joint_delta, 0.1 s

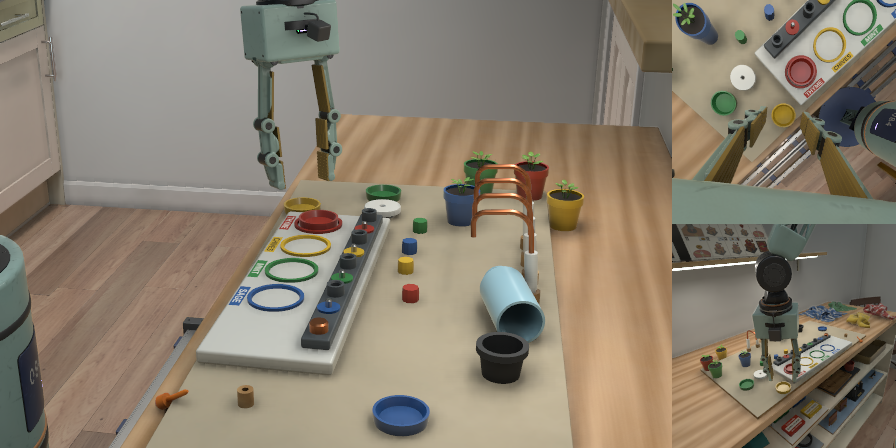R joints -20 19 131 -16 31 105, 537 133 940, 4 -14 -99, -95 -31 0, 68. Torso joints 31. Base. Camera 348 -1257 1412, 16 91 -37, 98 -17 -1

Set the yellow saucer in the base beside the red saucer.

R502505505500488497500 B500500500
